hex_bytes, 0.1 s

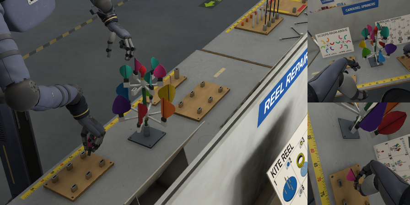R -279 1062 1328, -30 93 -20, 95 30 -2, 2, tips 15 36 124, 16 60 125, 7 45 64, -10 43 57, -22 42 51. L -187 899 1724, -17 91 -39, -92 0 40, 70, tips 15 -4 125, 23 -89 125, 6 -89 125, -10 -41 66, -22 -39 60. Base. Camera 1139, -3 55 83, 100 5 0

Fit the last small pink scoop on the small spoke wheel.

7E17CD7FA80C887747FFF80D81D8028077EB807800800800800800800800800800800800800800800800464800800800800800800800800800800800800800800800800800800
